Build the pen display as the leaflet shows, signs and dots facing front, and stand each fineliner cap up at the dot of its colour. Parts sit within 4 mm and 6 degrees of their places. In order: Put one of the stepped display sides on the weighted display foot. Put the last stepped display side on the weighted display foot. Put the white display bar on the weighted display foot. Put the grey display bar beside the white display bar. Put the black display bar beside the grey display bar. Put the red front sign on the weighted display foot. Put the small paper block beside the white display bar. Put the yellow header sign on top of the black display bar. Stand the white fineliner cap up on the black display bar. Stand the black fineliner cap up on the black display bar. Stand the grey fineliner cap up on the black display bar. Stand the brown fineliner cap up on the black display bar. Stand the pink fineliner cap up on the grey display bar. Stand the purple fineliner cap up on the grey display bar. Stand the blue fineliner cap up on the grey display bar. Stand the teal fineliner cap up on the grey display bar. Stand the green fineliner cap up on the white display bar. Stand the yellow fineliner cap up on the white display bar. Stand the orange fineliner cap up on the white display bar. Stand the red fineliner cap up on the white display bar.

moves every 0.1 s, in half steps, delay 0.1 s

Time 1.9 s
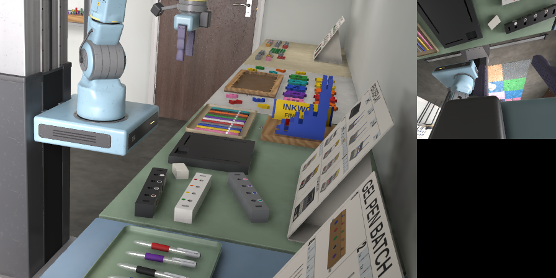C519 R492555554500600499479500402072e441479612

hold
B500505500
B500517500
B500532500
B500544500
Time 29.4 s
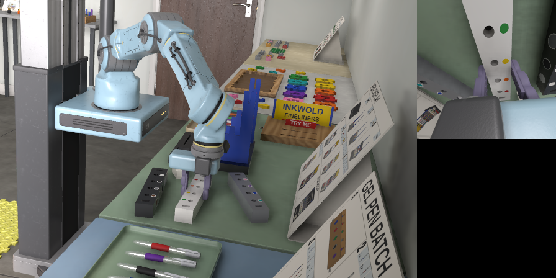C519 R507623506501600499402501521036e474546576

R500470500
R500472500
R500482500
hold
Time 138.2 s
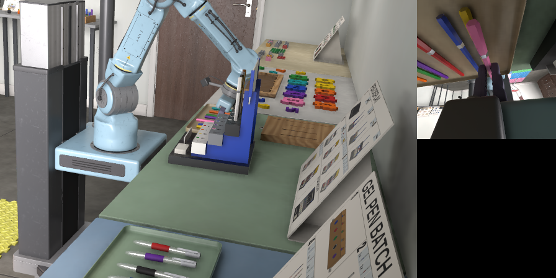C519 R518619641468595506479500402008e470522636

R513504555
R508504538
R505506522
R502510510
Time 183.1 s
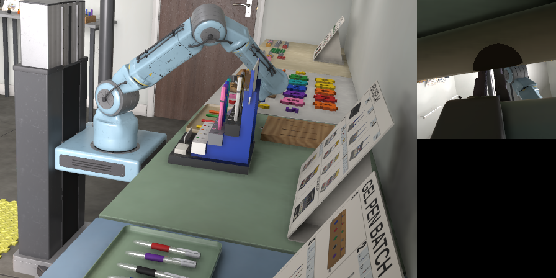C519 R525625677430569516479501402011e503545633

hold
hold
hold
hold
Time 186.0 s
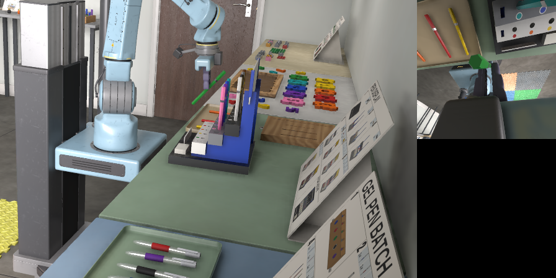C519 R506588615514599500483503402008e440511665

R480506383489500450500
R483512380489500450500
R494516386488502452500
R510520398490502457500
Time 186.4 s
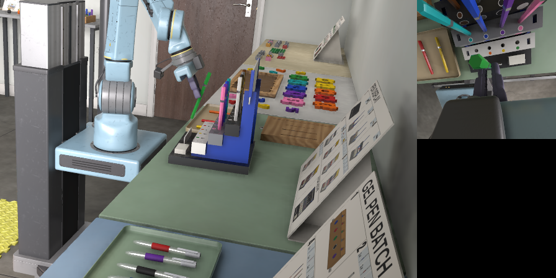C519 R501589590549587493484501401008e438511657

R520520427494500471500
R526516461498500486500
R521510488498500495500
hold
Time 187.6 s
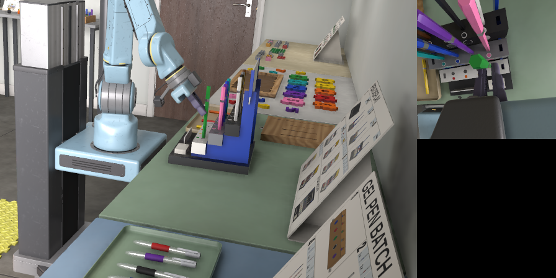C519 R506595573567573488484499401008e439514639

R500510500
R500510500
R500512500
R500510500
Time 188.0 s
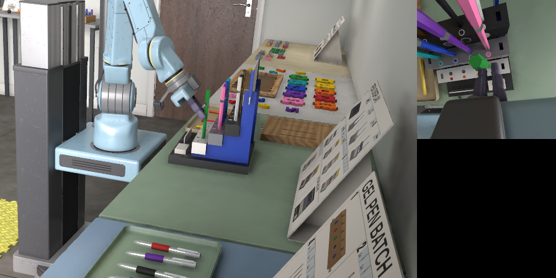C519 R506597573567573488484499401008e439514638

R500510500
R500510500
R500510500
R500510500
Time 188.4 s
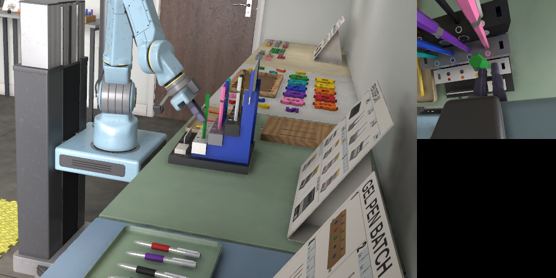C519 R506600573567573488484499401008e439515636

R500508500
R500506500500500500511
hold
hold
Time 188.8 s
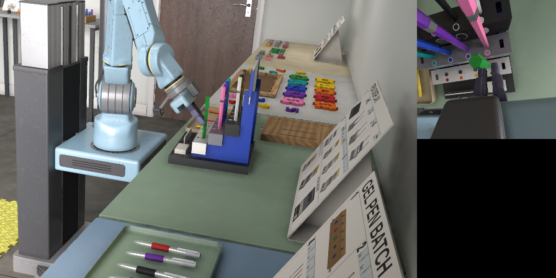C519 R506601573567573488484499401009e439515635

hold
hold
R501500503
R500498504
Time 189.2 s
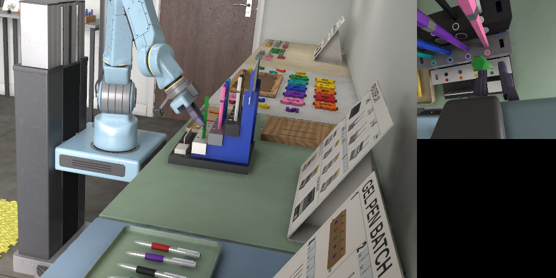C519 R506601574567573488484499401020e439515635

R500498504
hold
hold
hold
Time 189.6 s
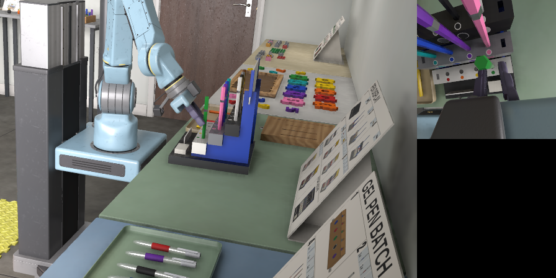C519 R506601574567573488484499401020e439515636

hold
R490488502
R477472506
R467446513
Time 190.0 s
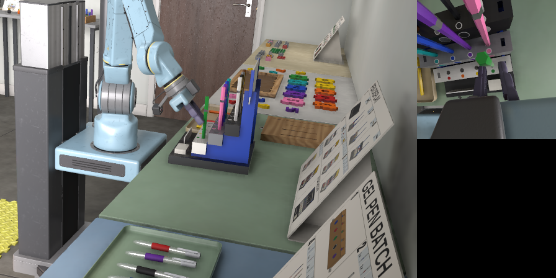C519 R503598575567573488484499401020e438514639

R466424523500500500495
R484416550501500507500
R505424576504500515500
R524446596508500529500
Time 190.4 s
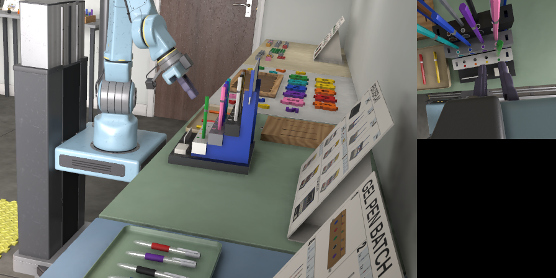C519 R499583583565575488483499401020e437511654

R533470605511500541500e511500577
R538492604512500553500e515502543
R535508595514500558500e514502503
R533518587515500561500
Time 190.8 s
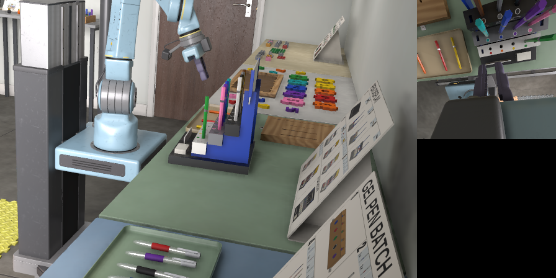C519 R505578605537593494483501402015e439511671

R529524581516500563500
R527530571514500563500
R525536563513500560500
R524542561511500559500
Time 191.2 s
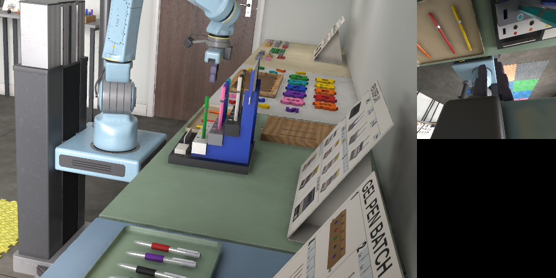C519 R512584623486599505480502402015e445512648

R523550558511500559500
R522560555512500557500
R521578553512500557500e624574407
R517590546510500552500e624584425
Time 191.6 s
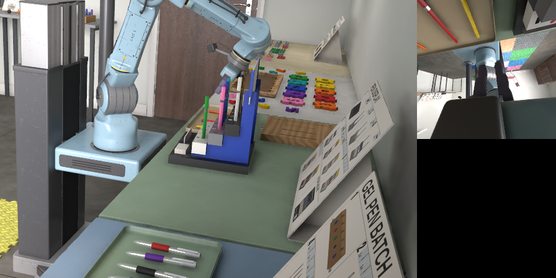C519 R516595634450586511479501402015e461521630

R512598535507500539500e604580447
R506590523504500524500e576564464
R502566510504500511500
R501540503
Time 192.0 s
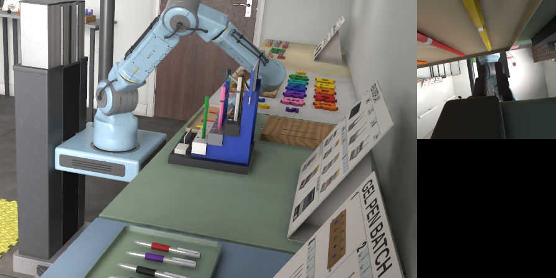C519 R518616641429569515479500402015e486539616

R500516500500500500500
R500504500
hold
hold
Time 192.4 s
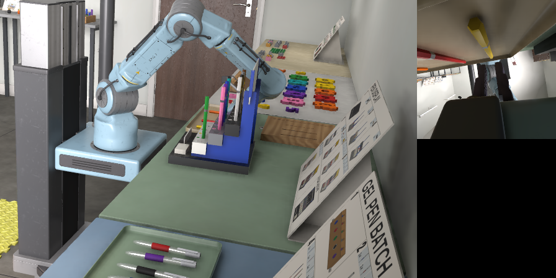C519 R518619641429569515479500402015e487540616

hold
R500512500
R501524498
R501530498
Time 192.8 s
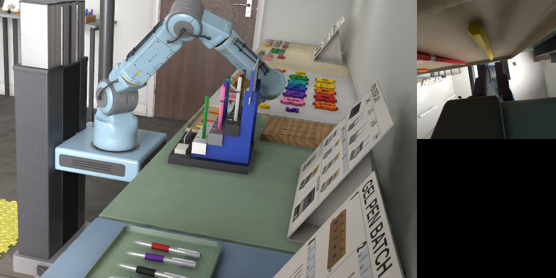C519 R518620641429569515479500402015e487541615

R500526500500500500497
R498516499
R499506497
R499500497
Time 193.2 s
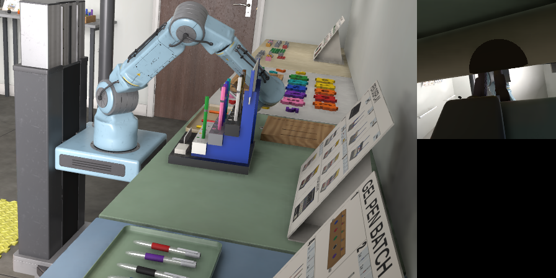C519 R518625640429569515479500402012e490543614

hold
hold
R500500500500500500489
hold
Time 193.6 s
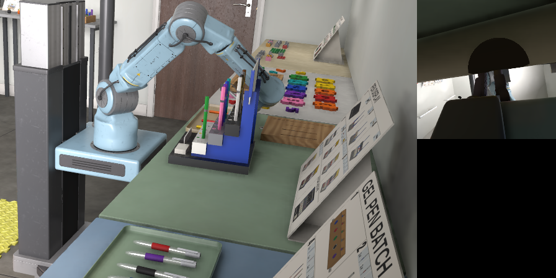C519 R518625640429569515479500402012e489543614

hold
hold
hold
hold
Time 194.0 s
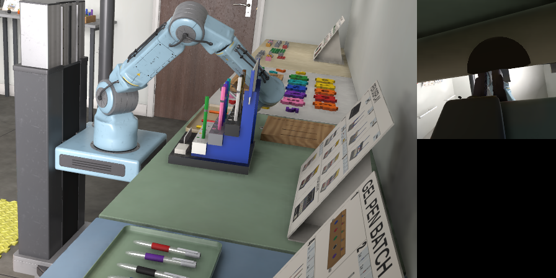C519 R518625640429569515479500402009e489543614

R500498500
R500488500
R500476500
R500472500
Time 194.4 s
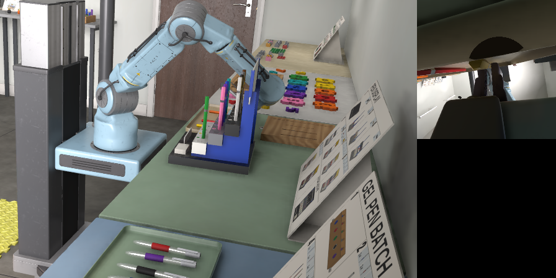C519 R518623640429569515479500402008e489543614

R500474500
R500484500
hold
hold
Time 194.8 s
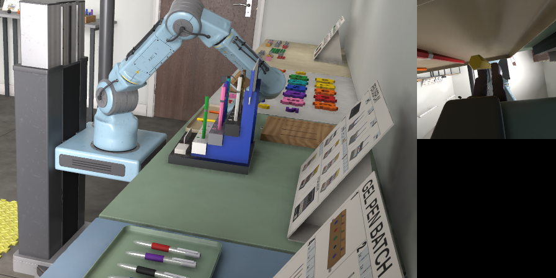C519 R518619640429569515479500402008e487540616

R500500500
R500496500
R501476498
R497450496500500496500e473476509
R490420488499500488500e445454522
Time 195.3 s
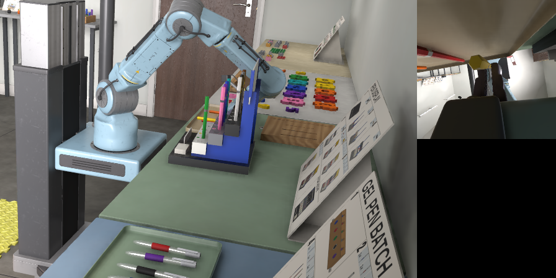C519 R518615640430569515479500402008e484537617

R483396476498500481500e421434539
R472394462494500468500e394424553
R464408447493498456500
R460432440493498452500
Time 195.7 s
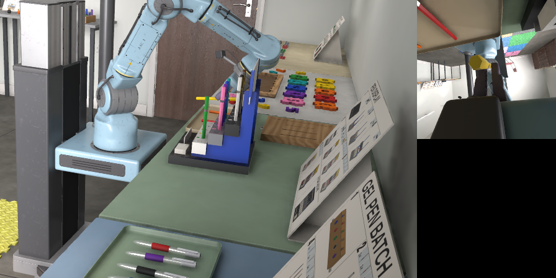C519 R514596635441580513479501402008e469525624

R464456442490500453500
R465470440491500451500
R464480438491500446500
R467488432489500446500
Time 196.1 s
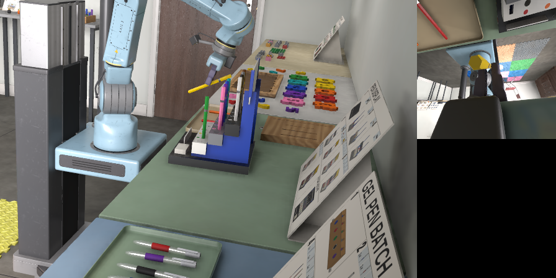C519 R506585622474596508481503402008e446513644

R468494429486500442500
R471502423486500437500
R478508422485500439500
R485514426486500442500
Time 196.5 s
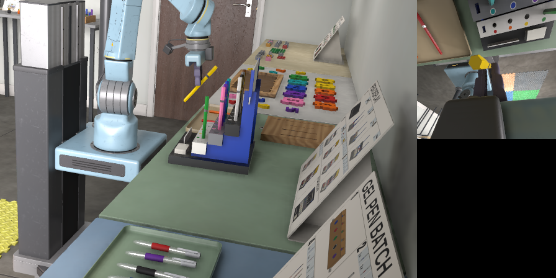C519 R499584606517599500483503402008e441511666

R493518432488500447500
R511526432488500452500
R534534436491500455500
R541534449493500465500
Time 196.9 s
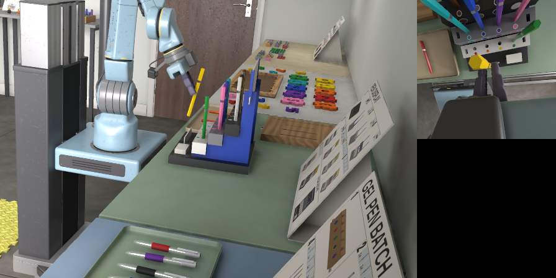C519 R498587590554584491484500401008e438511661

R540526468496500480500
R533516487
R519508498
hold
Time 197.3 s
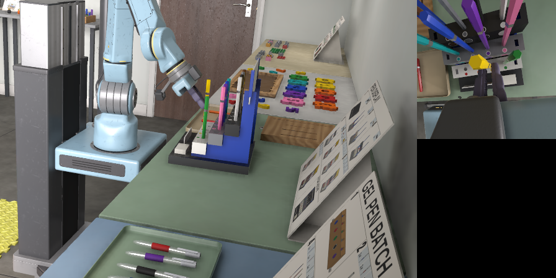C519 R507593582567573488484499401008e438512648

hold
hold
R501502503
R501508503
R502510501
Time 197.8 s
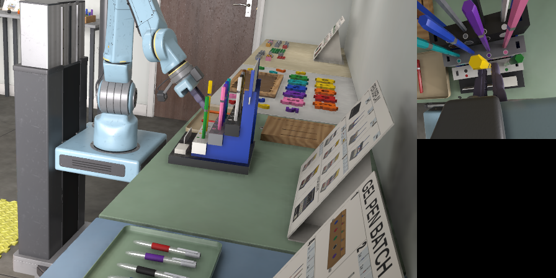C519 R507593583567573489484499401008e438512647

R502512501
R499510502
R500510500
R500510500
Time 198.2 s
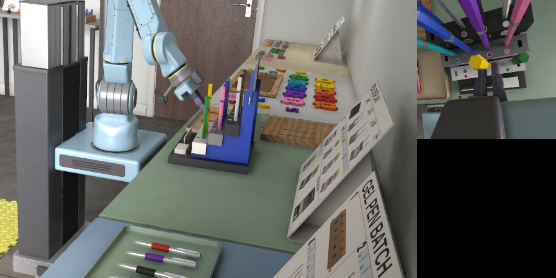C519 R507595583567573489484499401008e438512646

R502512501
R500510500
R500510500
R499510502
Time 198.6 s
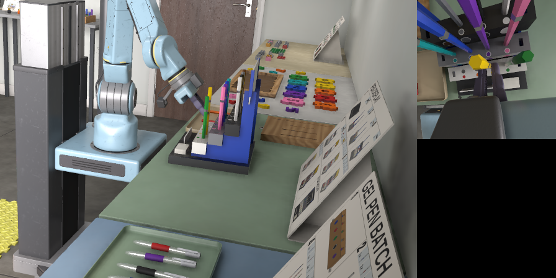C519 R507598583567573489484499401008e438513644

R501512503
R501512503
R500512500
R500510500
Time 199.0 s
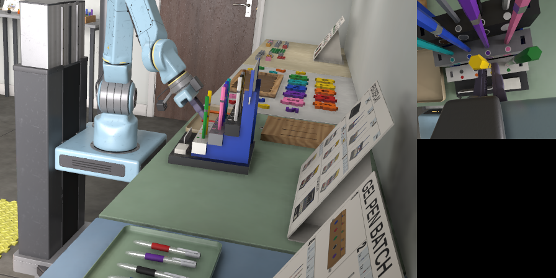C519 R507600583567573488484499401008e438513643

hold
R499504502500500500511
hold
hold
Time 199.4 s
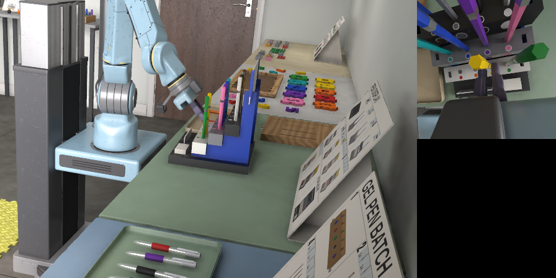C519 R507602583567573488484499401009e438513642

hold
hold
R501498503
R502498505
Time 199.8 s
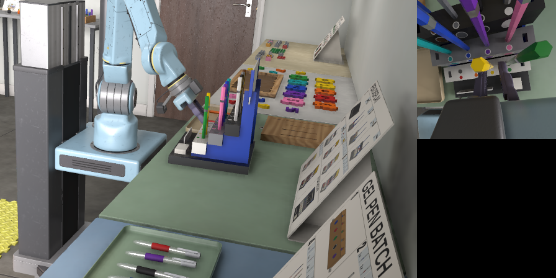C519 R507602583567573488484499401020e438513642

hold
hold
hold
hold
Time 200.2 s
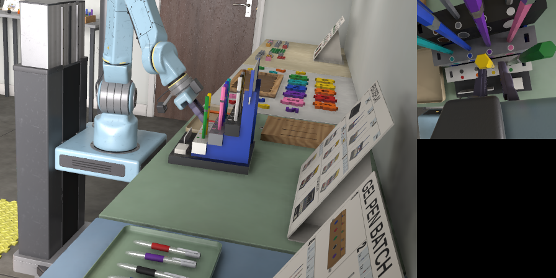C519 R507602584567573488484499401020e438513642

hold
R488488501
R478472505
R472454524501500507500
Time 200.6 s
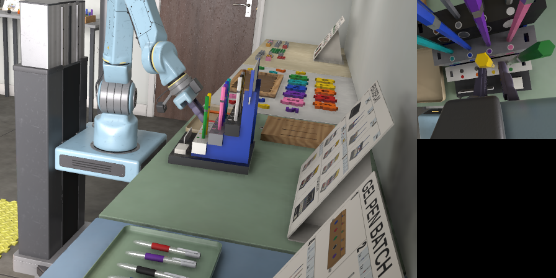C519 R506601584567573488484499401020e438513644

R477448547505500518495
R494468575507500530500
R517498593510500538500
R528514605512500544500
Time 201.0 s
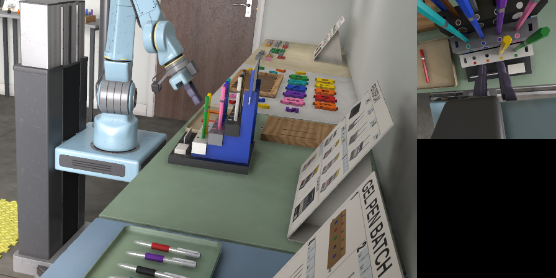C519 R503592596554583491484500401015e439511664

R530520611510500547500
R532522612510500547500e514500516
R532524612510502547500
R528522605511502546500
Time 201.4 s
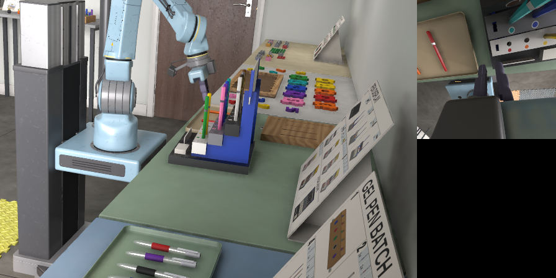C519 R508596617527596497483502401015e441511669

R526518593509500540500
R524518583506500537500
R524518579506500534500e543520381
R523518576507500530500e560528396
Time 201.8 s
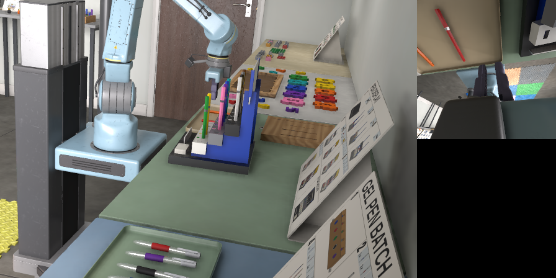C519 R514601640493600503481501402015e447513646

R522516573507500530500
R523516576506500532500
R525518581507500535500
R526520584509500536500
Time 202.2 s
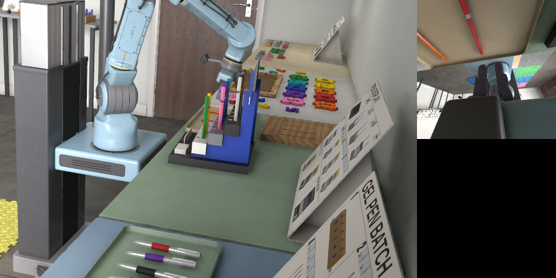C519 R518603655473596506480501402015e460519635

R526522591507500539500e622564480
R530526602507502544500
R533536601508502542500
R527542594508500538500
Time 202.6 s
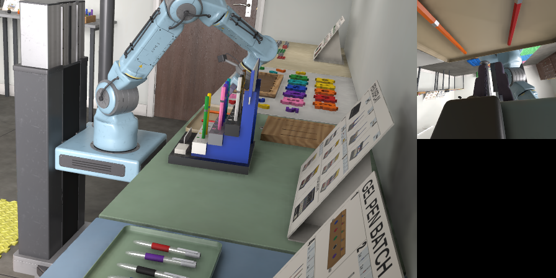C519 R525609678442581512479500402015e495537633

R518542567506500528500
R509540531504500515500
R501526507
hold
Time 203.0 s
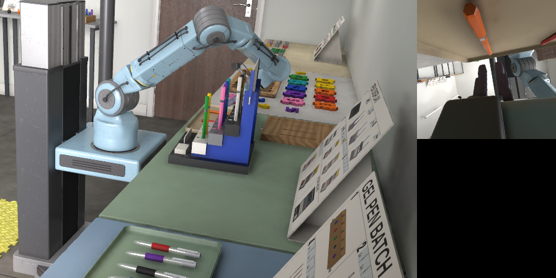C519 R528617690429569514479499402015e507547636

hold
hold
R501502498
R501512498e504508491
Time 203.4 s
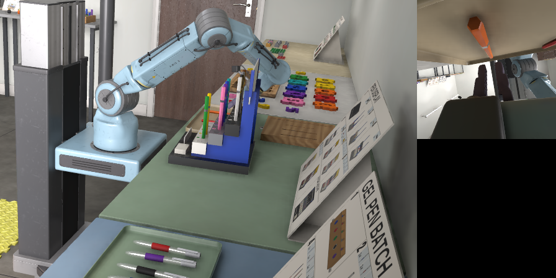C519 R528619690429569515479500402015e507548636

R501524498
R500528500501500498500
R498524499501500498497
R499516497
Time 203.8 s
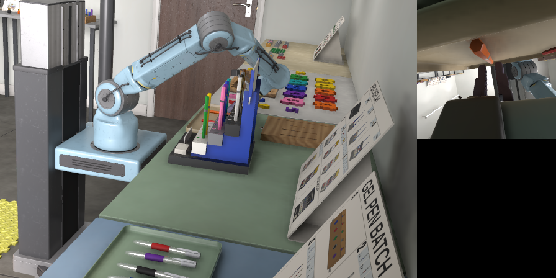C519 R528623690430569515479500402015e509550635

R500506496
hold
hold
R500500500500500500489
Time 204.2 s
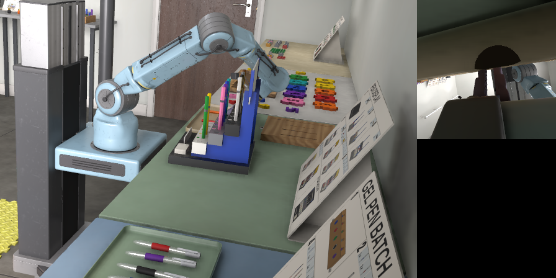C519 R528625689430570515479500402012e509551635

hold
hold
hold
R500498500
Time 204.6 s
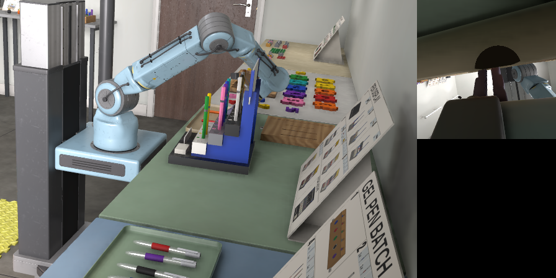C519 R528625689430570515479500402009e509551635

R500488500
R500478500
R500472500
R500472500
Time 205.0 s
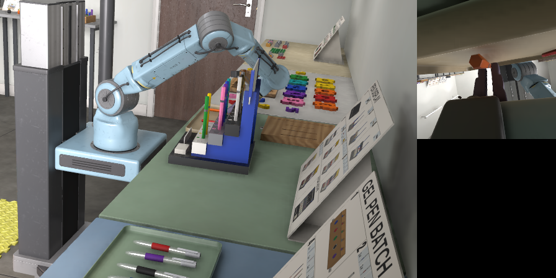C519 R528621689430570515479500402008e508548635

R500484500
hold
hold
R499480497
